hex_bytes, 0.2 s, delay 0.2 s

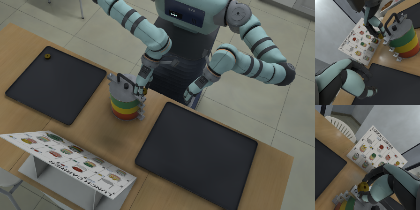R 21 905 574, 4 100 1, -59 3 -81, 20, tips 12 22 104, 20 54 105, 5 55 105. L 202 901 552, 0 100 0, 77 1 64, 22, tips 13 -22 105, 21 -56 105, 6 -57 106. Base. Camera 1125, 7 87 49, 100 -8 0

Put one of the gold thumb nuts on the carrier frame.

7EF8168537F17E6801F09800800800800800800800800800800800800800800800B7F800800800800800800800800800800800800
